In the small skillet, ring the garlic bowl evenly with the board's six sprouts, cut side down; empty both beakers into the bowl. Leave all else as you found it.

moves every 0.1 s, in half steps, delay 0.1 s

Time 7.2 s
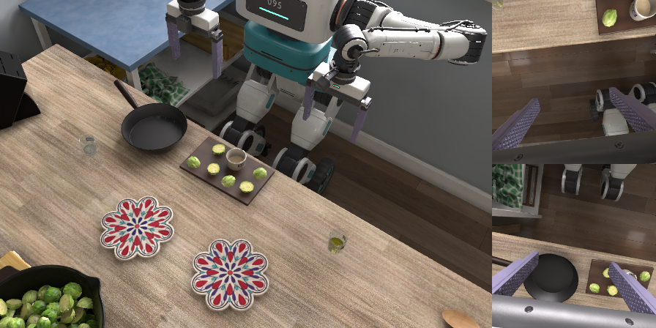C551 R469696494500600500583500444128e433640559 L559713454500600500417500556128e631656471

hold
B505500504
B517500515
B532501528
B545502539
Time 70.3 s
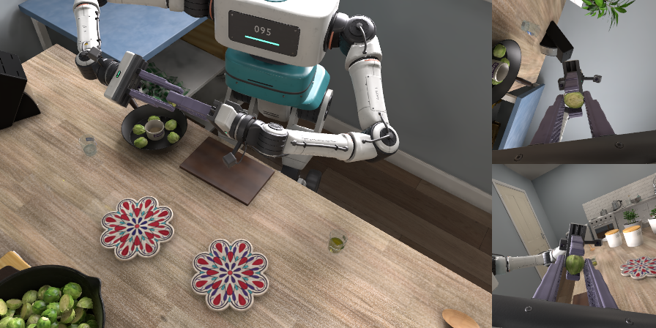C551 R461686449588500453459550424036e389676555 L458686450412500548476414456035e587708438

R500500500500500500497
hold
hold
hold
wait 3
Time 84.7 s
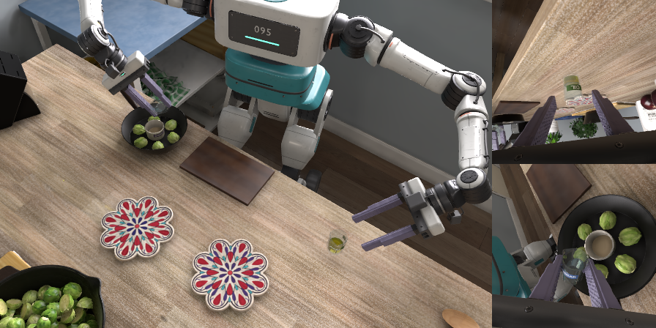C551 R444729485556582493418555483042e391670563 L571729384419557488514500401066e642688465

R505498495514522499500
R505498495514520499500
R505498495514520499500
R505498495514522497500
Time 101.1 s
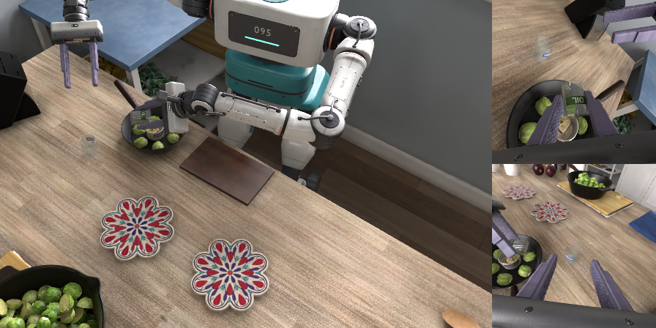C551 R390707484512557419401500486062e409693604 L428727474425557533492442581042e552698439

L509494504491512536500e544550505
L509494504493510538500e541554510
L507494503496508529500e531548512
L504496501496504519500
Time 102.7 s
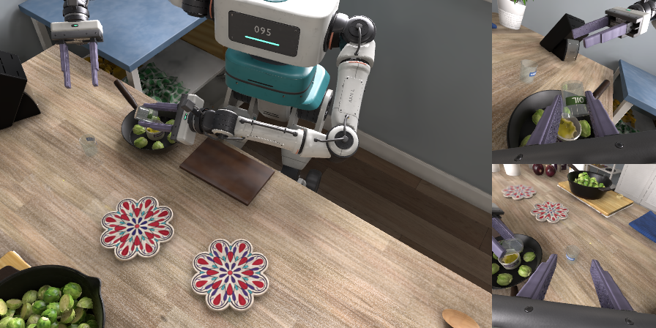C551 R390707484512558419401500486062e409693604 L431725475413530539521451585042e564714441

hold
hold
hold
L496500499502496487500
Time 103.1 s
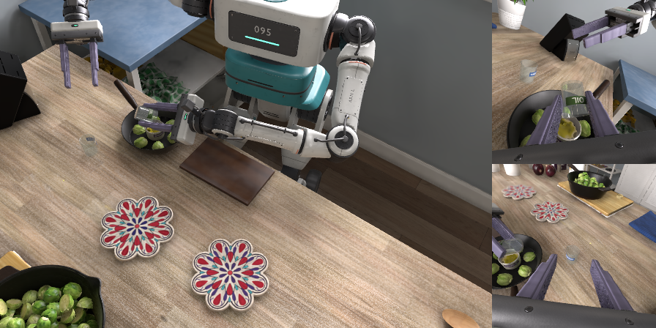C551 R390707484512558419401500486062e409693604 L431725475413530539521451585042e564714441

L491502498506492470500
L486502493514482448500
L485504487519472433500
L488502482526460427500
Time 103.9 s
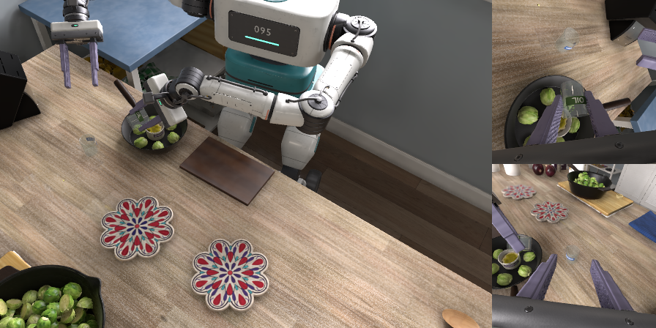C551 R390707484512558419401500486062e409693604 L428726470440576525446438557042e542685442

L513498481555426470500
L513498485559426480500
L514492489563428487500
L524488487566430493500
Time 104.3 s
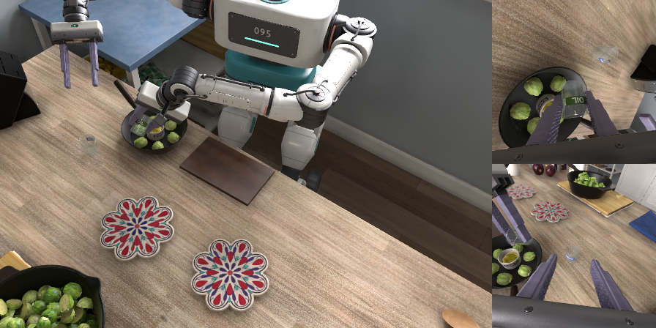C551 R390707484512558419401500486062e409694604 L430726466444579526417444492042e542682441

L535480481564430495500
L558462464553440498500
L578444450537454501500e604486471
L590438441523468502500
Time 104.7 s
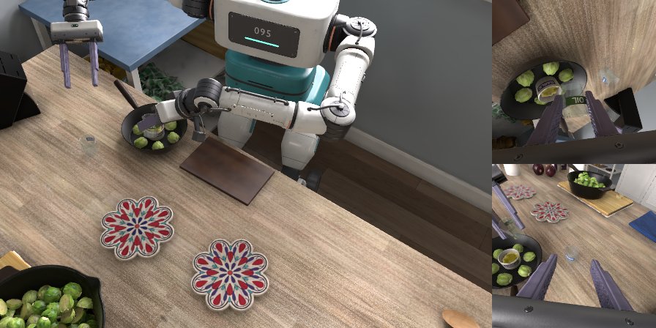C551 R390707484512557419401500486062e409694604 L438721461433568528436465432042e558686435

L594438438513478502500
L597446436511482502500
L601458433508482500500
L602472430508482500500e607496513
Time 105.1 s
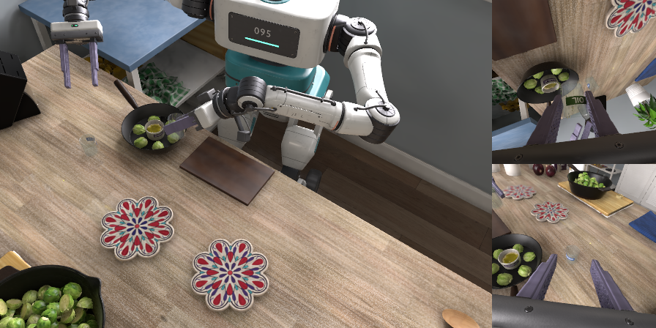C551 R390707484512557419401500486062e409694604 L459708447426564522452474416042e582683432

Re502494502 L604484428509482502500
L606496428509480502500
L606506428508480500500
L606512428508480500500
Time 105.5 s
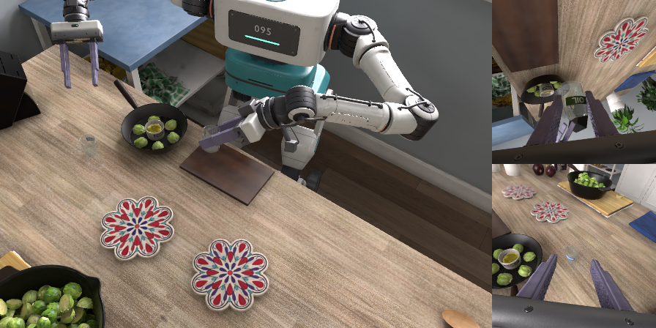C551 R390707484512557419401500486062e409693604 L482704432422561515466479408042e605684437

L606520428509480502500
L604524428509482502500e575506546
L604526430508482500500
L604528430508480500500
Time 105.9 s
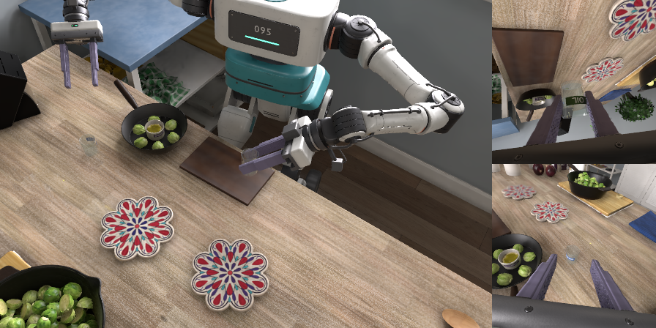C551 R390707484512557419401500486062e409693604 L505707416420559507481485403042e623687446

L604528428511480502500
L604528428511480502500
L604528428508480500500
L604530430508480500500
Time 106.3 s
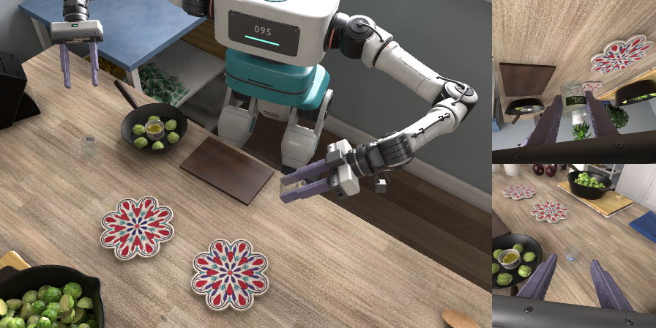C551 R390707484512557419401500486062e409693604 L528713400418557499496492400042e634687455

L602532430508480500500
L592548439506482501500
L575568448504484501500e505506505
L545578469
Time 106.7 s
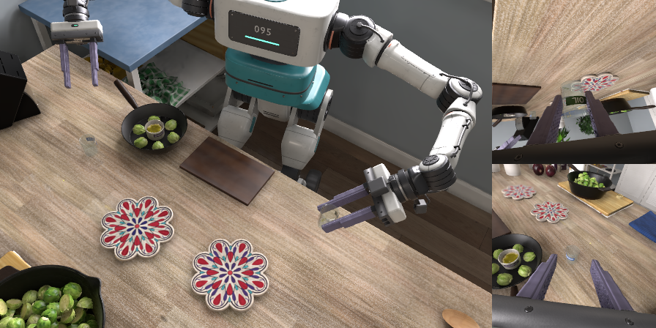C551 R390707484512557419401500486062e409693604 L550721386418557491510498401042e638688460

L516572489502496500500
L500558500
L498538500500500498520
L500518500
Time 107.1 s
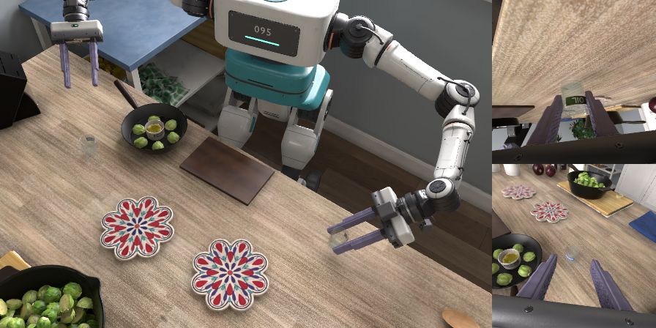C551 R390707484512558419401500486062e409693604 L556737382418557489514500401042e637691460

hold
hold
hold
L511492502
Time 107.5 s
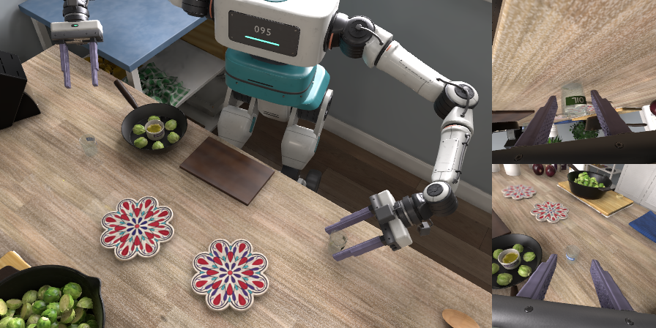C551 R390707484512558419401500486062e409693604 L556739382419557488514500401062e637692460

L527480505
L553462508
L573446510
L580428510
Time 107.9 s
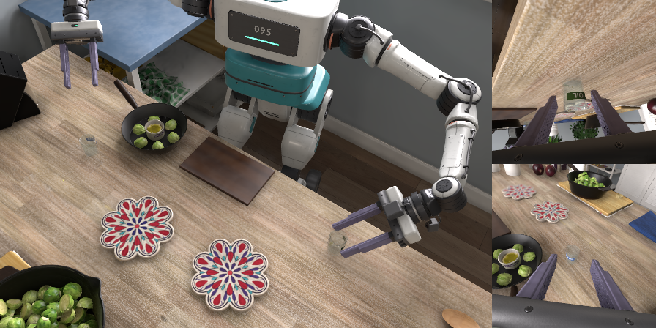C551 R390707484512558419401500486062e409693604 L562735383419557488514500401062e640690462

L576418511
L571414510
L565418509
L546438507
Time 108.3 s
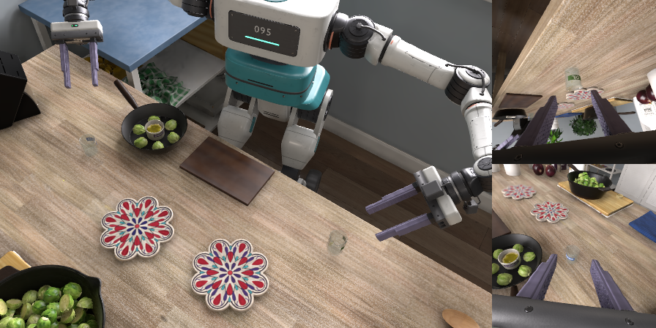C551 R390707484512557419401500486062e409693604 L579717385419557488514500401062e644684467

L529460504
L513482502
L504494501
hold
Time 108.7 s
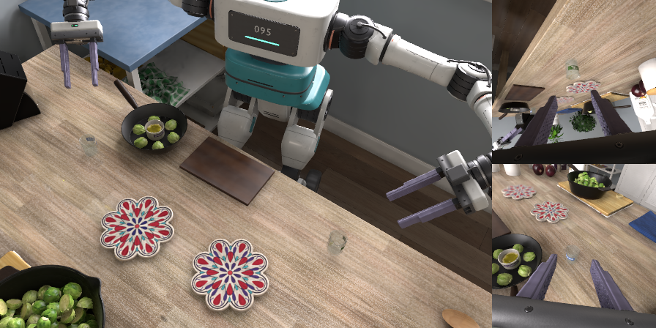C551 R390707484512557419401500486062e409693604 L586708386419557488514500401062e645682468

hold
hold
hold
hold
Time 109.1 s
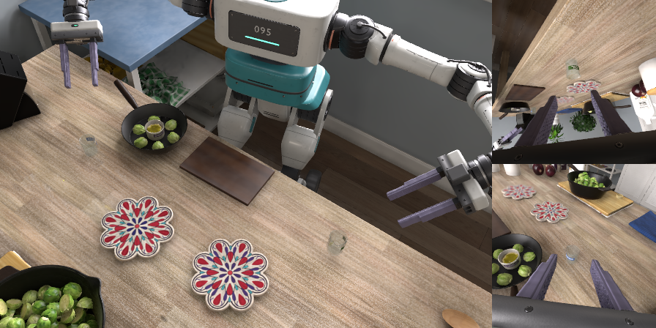C551 R390707484512558419401500486062e409693604 L587708386419557488514500401062e645682468

hold
hold
hold
hold
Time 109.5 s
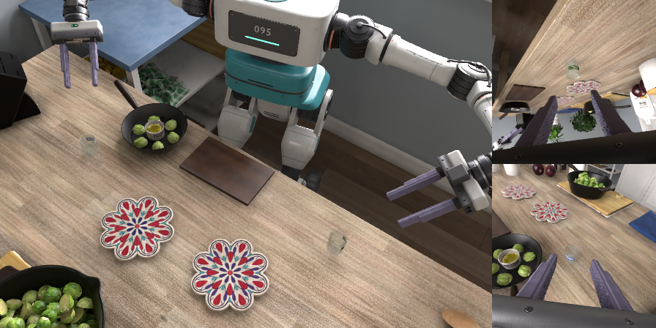C551 R390707484512558419401500486062e409693604 L586708386419557488514500401062e645682468

hold
hold
hold
hold
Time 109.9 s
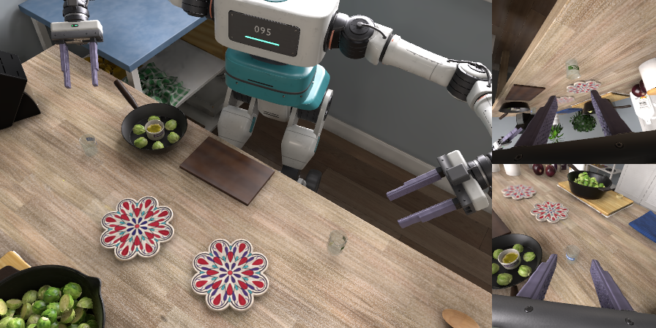C551 R390707484512558419401500486062e409693604 L586708386419557488514500401062e645683468

hold
hold
hold
hold
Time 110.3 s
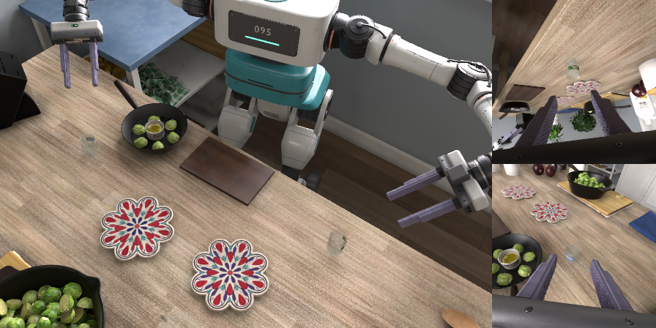C551 R390707484512558419401500486062e409693604 L586708386419557488514500401062e645683468

done
